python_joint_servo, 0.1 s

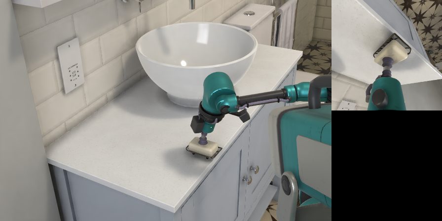R joints -20 104 54 115 86 -72 -14, 496 -388 32, 27 -1 -96, -76 61 -22, 40. Torso joints 260. Camera 50 476 708, 47 -73 -51, -85 -52 -4
arm.servo_j([-0.357, 1.812, 0.941, 2.004, 1.496, -1.255, -0.248])
arm.gripper.move(0.040)
torso.move(0.260)

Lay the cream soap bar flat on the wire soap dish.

arm.servo_j([-0.350, 1.802, 0.941, 2.014, 1.494, -1.262, -0.247])
